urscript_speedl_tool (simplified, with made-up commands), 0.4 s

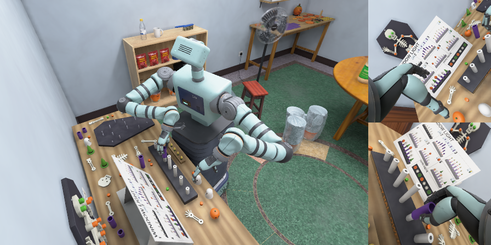R -123 837 753, -2 100 -3, -54 -3 -84, 21, tips 13 22 105, 20 55 106, 5 56 105. L 74 706 497, 0 100 0, 93 0 38, 81, tips 13 10 103, 18 -89 104, 3 -90 105. Base. Camera 957, -1 65 76, 100 2 0

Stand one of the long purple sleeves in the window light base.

right: speedl(in_tool([-0.001, -0.002, 0.087, 0.01, -0.01, 0.00]), a=5)
right: rq_move(201)
right: set_thumb([0.000, 0.000, 0.000])
right: set_index([0.000, 0.000, 0.000])
right: set_middle([0.000, 0.000, 0.000])
left: speedl(in_tool([0.000, 0.000, 0.000, 0.00, 0.00, 0.00]), a=5)
left: rq_move(0)
left: set_thumb([0.000, 0.000, 0.000])
left: set_index([0.000, 0.000, 0.000])
left: set_middle([0.000, 0.000, 0.000])
set_base([0.000, 0.000, 0.000])
